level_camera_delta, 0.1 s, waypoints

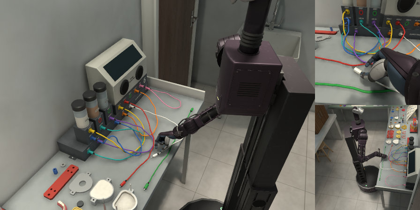R 12 975 888, -41 80 -45, -74 0 68, 10, tips 13 23 105, 13 55 105, 5 36 62, -8 33 55, -18 32 50. Base. Camera 1012, 0 62 79, 100 0 0

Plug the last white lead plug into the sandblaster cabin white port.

R491507490500515500499t499500500i500500500m500500500r500500499l500500500 B500500500
